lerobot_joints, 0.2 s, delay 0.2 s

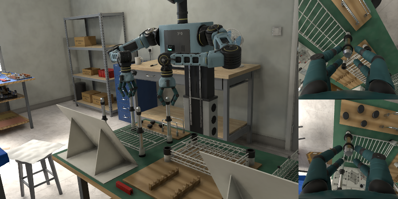R joints 59 48 -73 119 69 -94 -33, 397 -153 232, 0 0 -100, -17 99 0, 27, tips 19 -21 131, 19 22 131, -19 20 130, -19 -20 131. L joints 62 50 -76 119 71 -92 22, 398 159 232, 0 0 -100, -72 70 0, 28, tips 19 22 131, 19 -22 131, -19 -22 131, -19 22 131. Torso joints 830. Base. Camera 1423 1076 627, -67 -69 -26, -70 71 -7
{"right_j1.pos": 59.3, "right_j2.pos": 48.0, "right_j3.pos": -72.6, "right_j4.pos": 118.5, "right_j5.pos": 69.5, "right_j6.pos": -93.9, "right_j7.pos": -32.9, "right_grip.pos": 24, "right_thumb_x.pos": 19.1, "right_thumb_y.pos": -21.3, "right_thumb_z.pos": 131.2, "right_index_x.pos": 18.6, "right_index_y.pos": 22.2, "right_index_z.pos": 131.3, "right_middle_x.pos": -18.6, "right_middle_y.pos": 20.3, "right_middle_z.pos": 130.5, "right_ring_x.pos": -18.6, "right_ring_y.pos": -20.1, "right_ring_z.pos": 130.6, "left_j1.pos": 62.5, "left_j2.pos": 49.8, "left_j3.pos": -76.0, "left_j4.pos": 118.8, "left_j5.pos": 71.0, "left_j6.pos": -91.6, "left_j7.pos": 22.5, "left_grip.pos": 25, "left_thumb_x.pos": 18.6, "left_thumb_y.pos": 21.7, "left_thumb_z.pos": 131.1, "left_index_x.pos": 18.6, "left_index_y.pos": -22.1, "left_index_z.pos": 130.9, "left_middle_x.pos": -18.6, "left_middle_y.pos": -21.8, "left_middle_z.pos": 131.1, "left_ring_x.pos": -18.6, "left_ring_y.pos": 21.6, "left_ring_z.pos": 130.9, "t1.pos": 830.1, "forward.pos": 0.0, "left.pos": 0.0, "turn_left.pos": 0.0}

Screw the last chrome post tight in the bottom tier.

{"right_j1.pos": 65.3, "right_j2.pos": 47.4, "right_j3.pos": -79.9, "right_j4.pos": 120.9, "right_j5.pos": 71.3, "right_j6.pos": -91.1, "right_j7.pos": -94.2, "right_grip.pos": 24, "right_thumb_x.pos": 19.1, "right_thumb_y.pos": -21.6, "right_thumb_z.pos": 131.1, "right_index_x.pos": 18.6, "right_index_y.pos": 21.9, "right_index_z.pos": 131.3, "right_middle_x.pos": -18.6, "right_middle_y.pos": 21.3, "right_middle_z.pos": 130.9, "right_ring_x.pos": -18.6, "right_ring_y.pos": -21.4, "right_ring_z.pos": 130.7, "left_j1.pos": 55.7, "left_j2.pos": 51.4, "left_j3.pos": -70.1, "left_j4.pos": 123.5, "left_j5.pos": 68.3, "left_j6.pos": -94.7, "left_j7.pos": 89.8, "left_grip.pos": 25, "left_thumb_x.pos": 18.7, "left_thumb_y.pos": 22.0, "left_thumb_z.pos": 131.0, "left_index_x.pos": 18.6, "left_index_y.pos": -22.2, "left_index_z.pos": 130.9, "left_middle_x.pos": -18.6, "left_middle_y.pos": -21.6, "left_middle_z.pos": 130.8, "left_ring_x.pos": -18.6, "left_ring_y.pos": 21.9, "left_ring_z.pos": 131.0, "t1.pos": 830.0, "forward.pos": 0.1, "left.pos": 0.1, "turn_left.pos": 0.0}
